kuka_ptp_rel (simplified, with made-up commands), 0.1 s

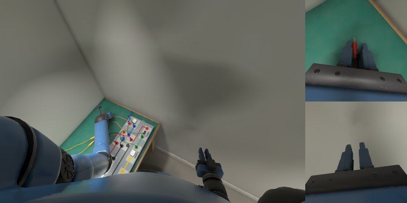R joints 0 -62 144 -1 -21 1, 283 -215 274, 87 0 -49, 0 100 0, 18. L joints 30 7 66 8 -32 169, 539 463 18, 60 27 -75, 40 -92 0, 22. Torso joints 824. Base. Camera 101 12 919, 57 9 -82, 16 -99 0

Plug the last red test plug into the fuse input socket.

R: PTP_REL {A1 -0.04, A2 -0.01, A3 0.00, A4 -0.06, A5 0.01, A6 0.07}
L: PTP_REL {A1 0.05, A2 -0.05, A3 0.03, A4 0.07, A5 0.01, A6 -0.09}
L: GRIP(0.3)
